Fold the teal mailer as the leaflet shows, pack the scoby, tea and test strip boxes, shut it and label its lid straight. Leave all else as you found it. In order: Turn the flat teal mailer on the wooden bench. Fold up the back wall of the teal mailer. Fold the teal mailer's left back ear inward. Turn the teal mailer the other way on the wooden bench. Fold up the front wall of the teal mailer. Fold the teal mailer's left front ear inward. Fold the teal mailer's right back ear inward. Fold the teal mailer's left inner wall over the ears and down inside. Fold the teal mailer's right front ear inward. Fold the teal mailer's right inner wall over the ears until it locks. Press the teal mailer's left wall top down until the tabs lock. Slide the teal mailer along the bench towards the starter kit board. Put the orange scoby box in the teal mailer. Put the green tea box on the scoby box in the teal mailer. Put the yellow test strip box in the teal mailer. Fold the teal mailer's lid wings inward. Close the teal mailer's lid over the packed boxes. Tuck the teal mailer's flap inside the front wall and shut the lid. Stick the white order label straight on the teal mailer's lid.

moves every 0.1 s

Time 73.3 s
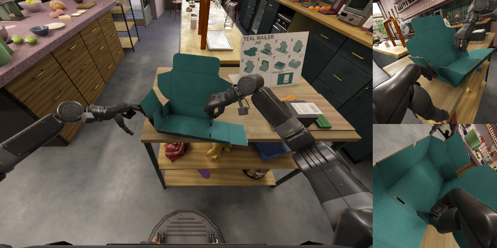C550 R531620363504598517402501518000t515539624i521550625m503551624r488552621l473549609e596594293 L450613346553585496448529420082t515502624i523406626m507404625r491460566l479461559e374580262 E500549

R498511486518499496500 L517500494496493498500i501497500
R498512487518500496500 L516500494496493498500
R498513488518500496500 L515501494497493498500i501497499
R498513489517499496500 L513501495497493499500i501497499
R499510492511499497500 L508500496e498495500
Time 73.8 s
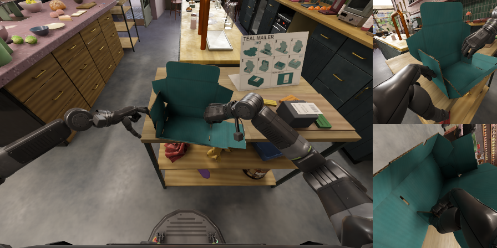C550 R530624358510588546402502519000t515539624i521550625m503551624r488552621l473549609e602601282 L458614343556583497459525412082t515502624i523405625m507404625r491460566l479461559e373580261 E500549

hold
L501499500500500500500i501497499
Rt504533483i497472484m501494497r500498499 Li501497500
hold
L503501500501496500500
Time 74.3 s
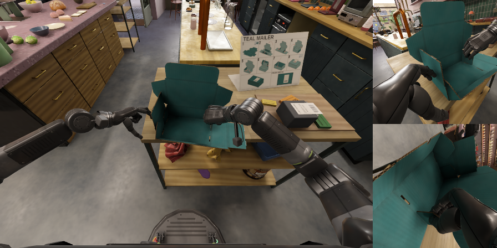C550 R530625358511586550402502518000t515538624i521550625m504551624r488552621l473549609e603601281 L458614343557582497460524412083t515502624i523404626m507404625r491460566l479461559e373578262 E500549

L507504498503490500500
L511506496505486500500i502498499e502513490
L514506495506484500500e509531486
L515506495507483500500e517547482
L514506496507481500500i501500500e524554479
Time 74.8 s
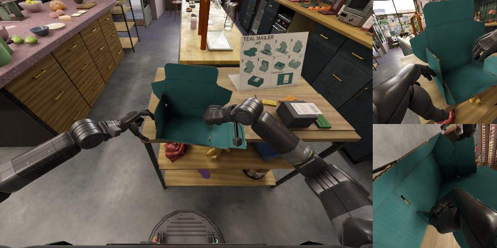C550 R530625358511586550402502518000t515539624i521550625m504551624r488552621l473549609e603601281 L463616342555582516481532407084t515502624i524402625m507404625r491460566l479461559e376588256 E500549

L514507495507479501500
L514507495507479501500i501501501
L514507495506480501500i501502501
L514504500506482500500i501504501
L514499506505486501500
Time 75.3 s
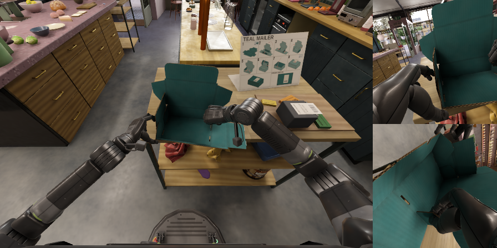C550 R530625358511586550402502518000t515538624i521550625m504551624r488552621l473549609e603601281 L468619341545578543512543410085t515502624i523401625m507404625r491460566l479461559e394614246 E500549

L512492513506492502500i502505501
L511487518508497504500t500499500i502504500m500501500
Ri497472483m501496498r500497499 L510487518511503507500i502503500
L511488514513507509500i502501500m500503500
L511492508510513509500t501492501i502501500
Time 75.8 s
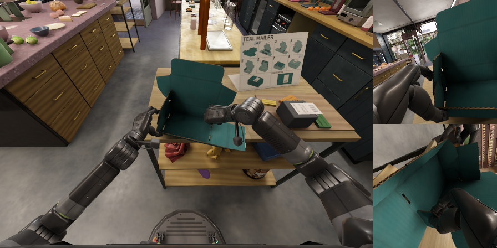C550 R530624358511586551402502519000t515537624i521549625m504549624r488548620l473549609e603601281 L471614348537574557512556418081t515503624i520408625m507406625r491460566l479461559e403619250 E500549

Rt506538479i498480489m500494496r500499500 L512495504505518509500t501483501i503505501m500506500r499500498l500500498
L513498502500520510500t500483501i504505501m500506500r500500497e468467527
L512499502497519511500r500500497l501500497
Rt504536480i498476487r500499500 L511501502494517512500t500488500i503506500m500506500r500500497
L510502502491516513500t501496500i503502500m500502500r500500497l501499498
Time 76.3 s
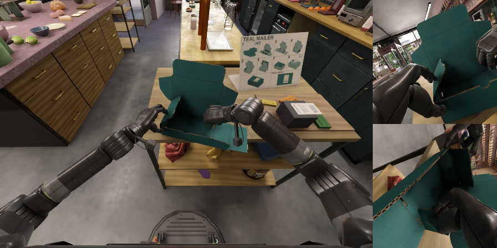C550 R530625358511586550402502519000t516539623i521552626m504548623r488547620l473549609e603601281 L476614350538580546480556419061t514490625i521414626m506414625r490460562l479461556e391606262 E500549

Rt503535481i498475487m501495497 L510503502489513515500i503503500m500502500r500500497l500500498
L509504503488510517500l500500498
R499506498r500499499 L509505503488507518500t501499499i502501499r500499499l500499498
L508506503489504519500m500499500l500499499
L508506502489503519500t501501500i501498500m500498500r499499501l500500501
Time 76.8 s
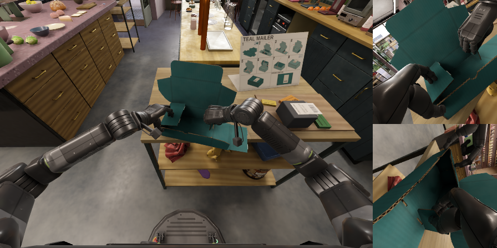C550 R530625358511586550402502519000t516539623i520552626m504549623r488546619l473549609e603601281 L479616350520594526457532416060t514491624i523415625m506416625r490459559l479459553e391595279 E500549

L507507502489501520500t501505500i500495500m500494500r500501503l501502503
L506509501489501520500t501507500i500493500m500492501r500502504l501502504
L505511501490500519500t501506500i500494500m501491502
Rt502534482i498474487 L502509501493500513500m501493502r500500502l500500502
Lm501494501r500500502
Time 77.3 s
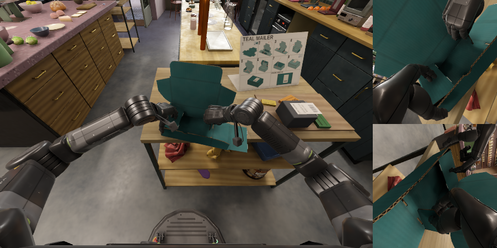C550 R530625358511586550402502519000t516539623i520552626m504549623r488546619l473549609e602601281 L480618350492599513450507413076t515499624i524408625m507408625r490461564l479461558e401591292 E500549

L497504500498500503500m500496501l500500501
Lr500499501l500500501
Lr500499501l500500501
Lm499500500
L499501501495499502500t500503500i500497500m499497500
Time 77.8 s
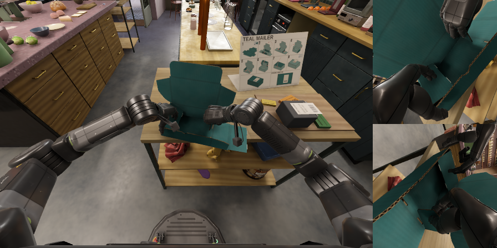C550 R530625358511586550402502519000t516539623i521552626m504549623r488546619l473549609e602602281 L480618350490599512450505413078t515499624i524407625m507405625r490460566l479461559e402590293 E500549

R499506499498500500500 L501499502489499506500
R499505499 L503497503484499509500
L504496503481500511500
L503496502482502511500
R499504500t501534482i498474485 L501496502485506509500
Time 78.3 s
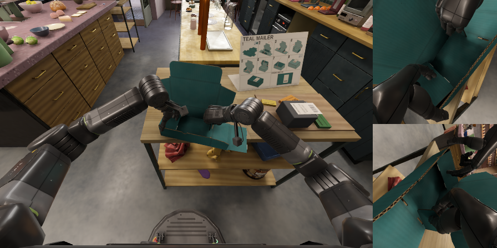C550 R529625358511586549402501519000t516539623i521552626m504549623r488546619l473549609e602601281 L481616350476596487451476416084t515502624i524404625m506402625r490460566l479461559e412585302 E500549

R499504500498499500500 L498498503490511506500
R499503500 L495499504495516503500t500491501i500504501m500505501r500500499
L493501504499519501500t501479501i499510501m500511500r500500497l500499498
R499502500 L492501505500521500500t501468498i499516500m500516499l501500497
L493501505500521500500t501475497i499514500m500514499r500500497l501500497
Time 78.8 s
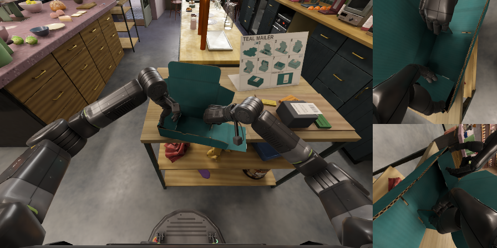C550 R529624358510587548402501518000t515539623i521551625m504550623r488547620l473549609e602601281 L479616352468594490430469436045t516476624i523418626m506414625r490460563l479461557e413581303 E500549

R500501500499500500500 L494500505500521499500t499518499i501492499m500494500r500500502l500500502
L495500505501520499500m500488501r500500502
R501501500498500500500 L495500506501520499500t499525500m500486501l500500502
R501500500 L496501506501520498500t500509499m500492500r500500502l500500501
Rt501533482i498475486r501496498 L497501506500520497500m500495500
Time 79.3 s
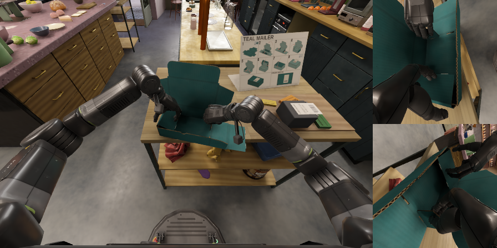C550 R530624358510588547402501518000t515539623i521551625m504550623r488548620l473549609e602601282 L477616356469595502411471464080t515500624i524407625m506403625r491460566l479461559e411580303 E500549

R500500500 L498501506500520496500t500494500i500505500m500503500
R500500500 L498502505501520496500t500493500m500505500
R500499500 L498502505501520495500t500494500i500505500m500505500
R501499500499500500500 L499502505501520494500t500495500i500505500m500505500
L500502506500520493500t500495500i500505500m500505500
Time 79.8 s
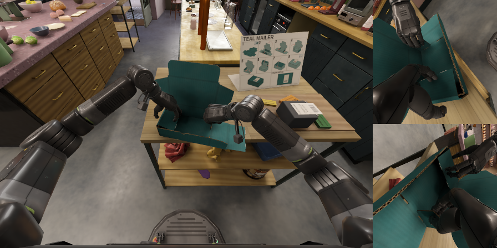C550 R530624358510588546402502518000t515539623i521551625m504550623r488548620l473549609e602601282 L477618359480597512402480496065t515492624i524414625m506409625r490460566l479461560e410581302 E500549

R500499500499500500500 L501503506500519492500t500495500i500505500m500505500
R500499500 L501503505500519492500t500495500i500505500m500505500
R500498500 L501503504500518492500t500496500i500505500m500505500
L501504503501514494500t500496500i500505500m500505500
Rt500533483 L501505501503508498500t499501500i500505500m500505500
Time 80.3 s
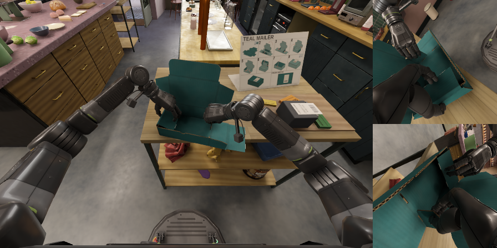C550 R530624358510588546402502518000t515539623i521551625m504550624r488548620l473549609e602600282 L478619362496599516403492524054t516487624i524419625m506417625r490460566l479461560e413583303 E500549

L502506498505503502500i500505500m500505500e497500499
L502507498506501503500i500505500m500505500
L501507498506501503500i500505500m500505500
L500507498506501502500t500499500i500505500m500505500
L500506498506500502500i500499500m500505500
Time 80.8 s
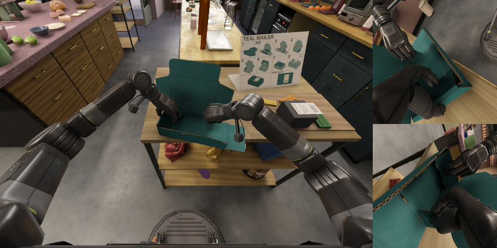C550 R530624358510588546402502518000t515539623i521551625m504550624r488548620l473549609e602600282 L479622362493596526404486525049t515489624i524426625m506425625r490460566l479461560e411583301 E500549

L499506499505500502500i500498500m500505500
L499506499505500502500m500505500
L499506499505500501500m500505500
L498506498504500501500t501491500i499504500m500502500r500500499l500500499
L498506499504501501500r500500498l500500498
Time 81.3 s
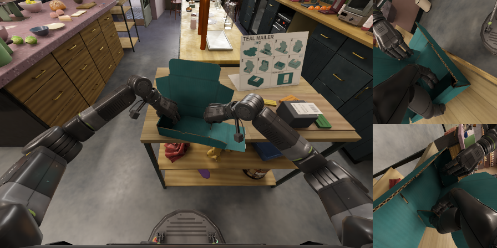C550 R530624358510588546402502518000t515539623i521551625m504550624r488548620l473549609e602600282 L478625362491594533405483525043t515486624i523426625m506431625r491460566l479461559e409585300 E500549

L498506499504501501500r500500497
L499506498504500500500t501491499i500504499m500504499
L498505499501500497500t501490499i500505499m500505499l500499499
L496501500496500492500t501489499m500506499r499499499l500499499
L495499501491499489500t502488499i500505500m500506499r499499498l501500499
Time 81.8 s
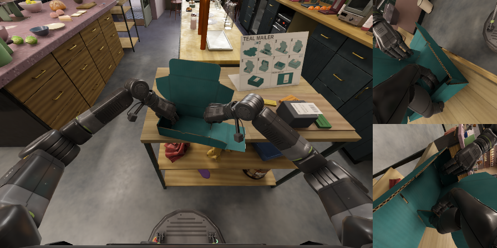C550 R530624358510588546402502518000t515539623i521551625m504550624r488548620l473549609e602600282 L477626362497594533404488526034t514481624i523431625m506434625r490459563l478460557e407587298 E500549

L495497502488499488500t502487498i500505499m500506498l501500499
Rt500532484i498474486r501495497 L496497501486500488500t502488498i500506499m500508498
L497496501484500489500t502487498i499507499m500508498l500500499
L497496501484501490500t502487498i499506499m500509497r500500499
L498496502484501490500t502487498i499506499m499510497l500500499
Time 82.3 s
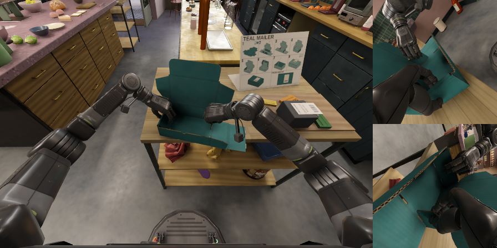C550 R530623358510588546402502518000t515538624i521551625m504550623r488548620l473549609e602600282 L476625362516598509404513525021t515473623i523437624m507438625r490459561l478460556e411587299 E500549

L499497501487501492500t502486497i500507499m499511496
L500497500493501495500t502485496i500507498m499511495r500499499
R500499499500500500500 Lt502484496i500507498m499512495l500500499
Lt502483495i499507498
Lt502482495i499507498m500511495r500500499
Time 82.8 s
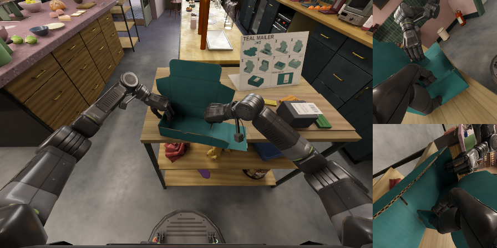C550 R530624358510588545402502518000t515538624i520551625m504549623r488547619l473549609e602600282 L476624362522598500406521525012t515469623i523442624m505442624r490458560l478460554e415587301 E500549

Lt502481494i499508498m500512494l501499499
Lt502480494i499508498m500513494
Lt502479493i499509497m499514493r500500499
Lt502477492i498510497m498515493
Lt502477491m498515492
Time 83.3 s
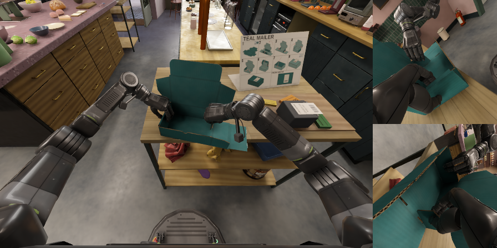C550 R530624358510589545402502518000t515538624i520551625m504549623r488547619l473549609e602600282 L476624362521598500405521525008t515467623i523444624m505445625r490458559l479459553e415587301 E500549

Lt503476491i498510496l500500499
Lt503475490m499515491r500499499
hold
Lt502473489i498510496m496516491
L500498499500500499500
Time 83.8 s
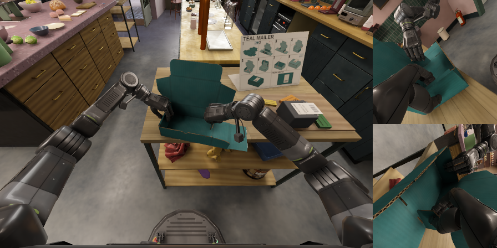C550 R530624358510589545402502518000t515538624i520551626m504549623r488547619l473549609e602600282 L476624362522598500405521525007t515467623i523445624m506445625r490457558l478459553e415587301 E500549

L500497499t504472488i498511495m498517490r500500499
L500497500500499499500t504471487m500517489l500499499
L501497500500499499500t505470487i498512495m500518489
L501497499500500498500
Rt499533483r500498499 Lt505469485i498513494m499519488r500500499
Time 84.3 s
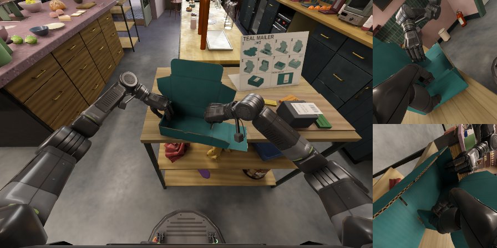C550 R530624358510588545402502519000t515538624i520551626m504549623r488546619l473549609e602600282 L476624362523597500406523525006t514466623i522445624m505445625r490457557l478458552e415587301 E500549

hold
L501497500499499499500
hold
L501498499500500499500
L501498499
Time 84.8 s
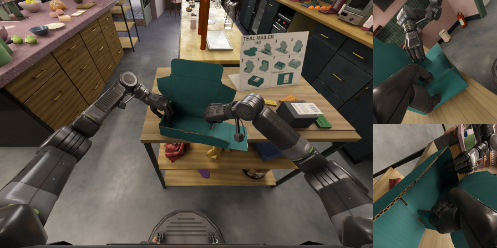C550 R530623358510588546402502519000t515538624i520551626m504549623r488547619l473549609e602600282 L476624362524597499406524525005t515465622i522445624m507446625r490457557l478458552e415587301 E500549

Lt504469485m498520487r500499499l500500499
Ri498473485r501497499
hold
hold
L501497499500499498500
hold
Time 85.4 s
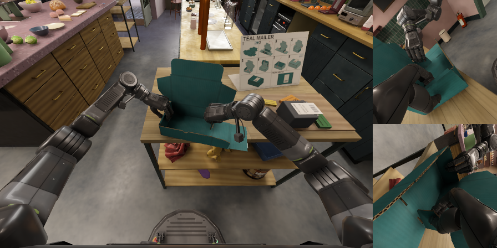C550 R530623358510588546402502519000t515538624i520551626m504549623r489546620l473549609e602600282 L476623362525597499406524525005t514465622i522445624m505446625r490456556l478458551e415587301 E500549

L500497499
L500496500500500499500
L500496500500500498500
hold
L501497499
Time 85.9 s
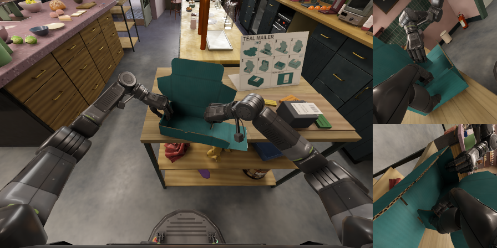C550 R530623358510588546402502519000t515538624i521551626m504549623r489546620l473549609e602600282 L476623362526596499407526525005t514465622i522445624m505445625r490456556l478458551e415587301 E500549

L501497499499500498500
hold
Lt504470486m499520486
hold
hold
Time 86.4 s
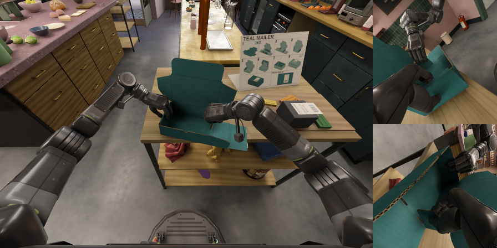C550 R530623358510588546402502519000t515538624i521551626m504549623r489546620l473549609e602600282 L476623362528596498407527525005t514465622i522445624m507446625r490456556l478458551e415587301 E500549

L501501499501500502500t503472488i499512495m498520487
L502505500501500505500t502476490i500510495m498518488
L502507500500500505500t502479492i500508496m498517489
L502507500500500504500t502481493i499507497m499516490
Rt499532484r500497498 L502507499t501482493i499505498m499515490
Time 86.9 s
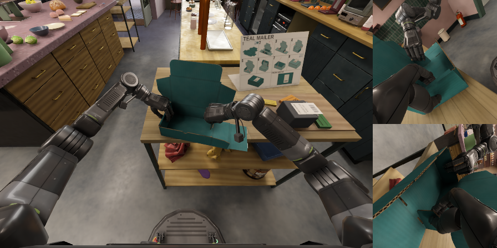C550 R530624358510588546402502519000t515538624i521551626m504549623r489546620l473549609e602600282 L476625363522598499406522525006t514466623i523445624m506446624r490456555l478458551e416587302 E500549

L502508498t501482494m499514491
R498499499 L502510498t501483494
L501512498i499504498m500513492
L501513498t503481493i499506498m499508496
hold
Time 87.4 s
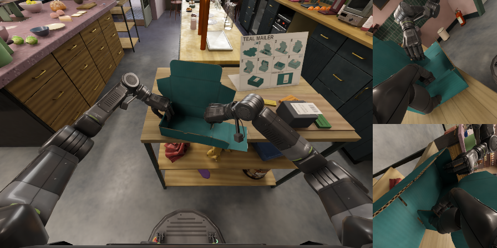C550 R530624359510588546402502519000t515538624i521551625m504549623r488546619l473549609e602600283 L476625364522598501406521525006t515467623i523445624m506446624r490456555l478458550e416587303 E500549

hold
L501514498498500502500t502486496i499504499m499506497
L502515498498500503500t502489497i499502499m499505498
L502516498498500504500t501491498i499501499m500504498
L502517498498499505500t501493498m500504498
L502518498499499506500t501494499i500501500m500503499
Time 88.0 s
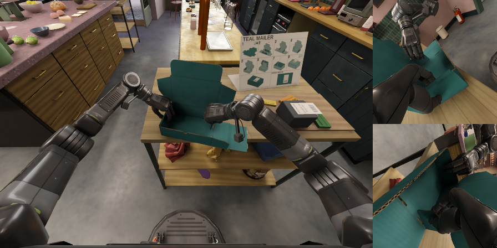C550 R530624359510588546402502519000t515538624i521551626m504549623r488546619l473549609e602600283 L477625364519598502405518525008t515468623i523444624m506445624r490456554l478458550e416587303 E500549

Rt498532484i498472484m500495498 L502519497499500507500t501494499i501500500
L501519497499500508500t501494499m500502499
L501519497499500508500t501495499
L500519498498500506500
Rm501495496 L500518498i499499500l501500501
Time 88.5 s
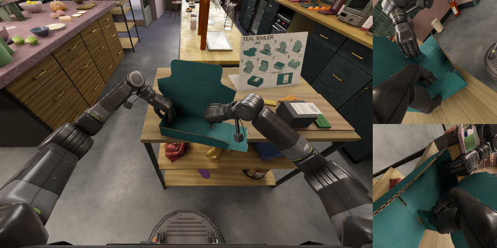C550 R530624359510588546402502519000t515538624i520551625m504549624r488546619l473549609e602600283 L477626364509599505404508525009t515469623i524444624m506446623r490457554l478458550e416585304 E500549

Lr499501502e502502500
hold
Lt501495500
Lr500500503
L499516498497500500500t502485496i500505499m499505498r500501504l501501502
L498513499496500498500t503472489i499511496m499511495
